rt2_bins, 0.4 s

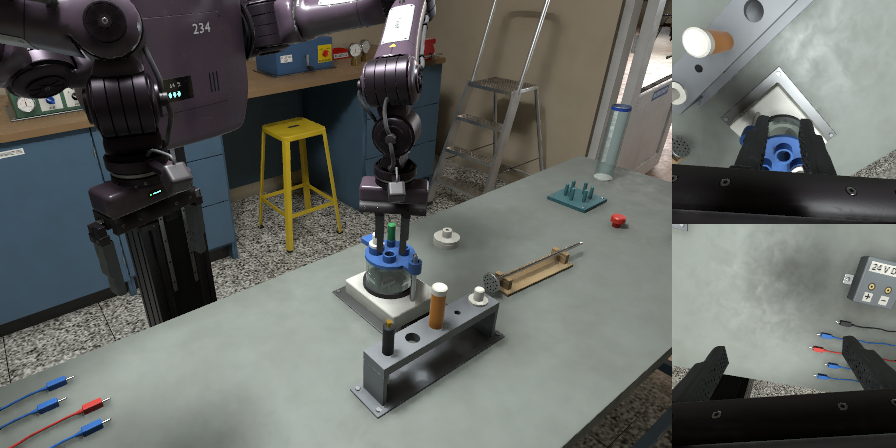R 406 -233 307, 0 0 -100, 12 -99 0, 110. L 493 140 203, 0 0 -100, -82 -57 0, 28. Base. Camera 943 -444 650, -62 62 -48, 71 70 -2

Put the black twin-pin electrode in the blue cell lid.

0 128 128 128 128 128 128 0 172 71 119 128 128 128 185 128 128 128
